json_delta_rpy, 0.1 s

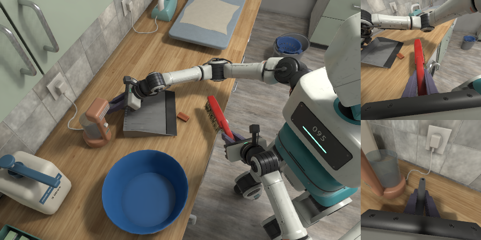R 670 -542 48, 75 -30 -59, -37 -93 0, 22. L 297 -195 88, -11 -76 -64, -99 15 0, 22. Camera 673 179 919, -24 -51 -82, -91 42 0

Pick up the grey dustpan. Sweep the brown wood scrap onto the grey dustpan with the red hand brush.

{"right": {"position": {"x": -13.0, "y": 1.9, "z": -0.3}, "grip": 0.00}, "left": {"position": {"x": 0.2, "y": -1.1, "z": -0.9}, "grip": 0.00}}
